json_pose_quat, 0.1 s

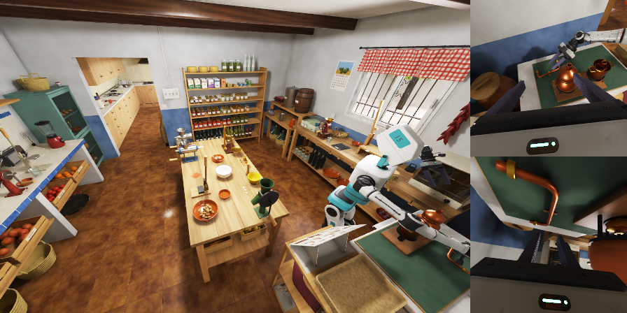R 635 25 109, 8 83 -55, -100 9 -2, 44. L 384 170 399, 68 -34 -65, -44 -90 0, 128. Base. Camera 174 -1532 1172, -67 50 -55, 59 81 1
{"right": {"position": [0.635, 0.025, 0.109], "rotation": [0.357, -0.598, 0.645, 0.316], "gripper": 0.044}, "left": {"position": [0.384, 0.170, 0.399], "rotation": [0.097, 0.884, -0.206, 0.409], "gripper": 0.128}, "base": [0.000, 0.000, 0.000]}

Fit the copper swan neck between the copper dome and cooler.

{"right": {"position": [0.636, 0.026, 0.092], "rotation": [0.364, -0.580, 0.654, 0.321]}}
